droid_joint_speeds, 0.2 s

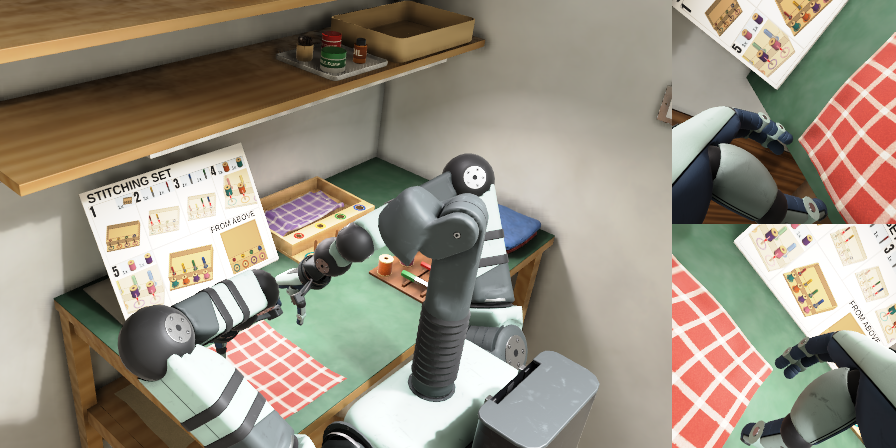R joints 152 20 53 125 54 -4 9, 452 -91 114, 0 0 -100, 100 0 0, 55, tips 12 5 105, 20 73 106, 6 73 105, -8 34 55. L joints 141 27 66 125 69 -1 6, 452 104 110, 0 0 -100, -100 -1 0, 55, tips 12 -5 105, 20 -73 105, 5 -73 105, -8 -34 56. Torso joints 563. Base. Camera -322 673 976, 56 -65 -51, -72 -69 7

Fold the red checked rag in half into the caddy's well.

[0.00, 0.00, 0.00, 0.00, 0.00, 0.00, 0.00, 0.31, 0.000, 0.000, 0.000, 0.000, 0.000, 0.000, 0.000, 0.000, 0.000, 0.000, 0.000, 0.000, 0.00, 0.00, 0.00, 0.00, 0.00, 0.00, 0.00, 0.32, 0.000, 0.000, 0.000, 0.000, 0.000, 0.000, 0.000, 0.000, 0.000, 0.000, 0.000, 0.000, 0.000, -0.010, 0.050, 0.01]
